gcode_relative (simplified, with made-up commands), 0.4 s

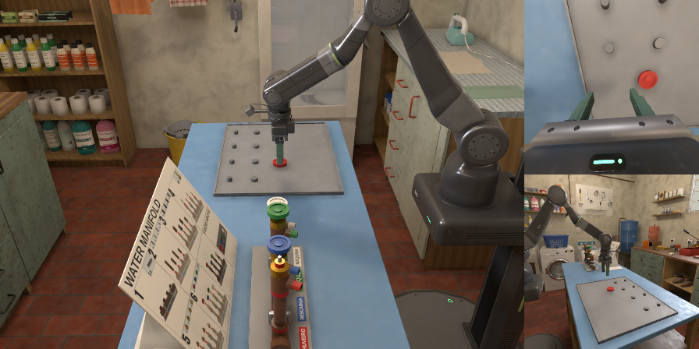R 581 -164 103, 0 0 -100, 1 -100 0, 66. Base. Camera 602 1077 791, 2 -85 -52, -100 -1 -3

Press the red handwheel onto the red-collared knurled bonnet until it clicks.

G91 G1 X-1.3 Y-77.2 Z-34.7
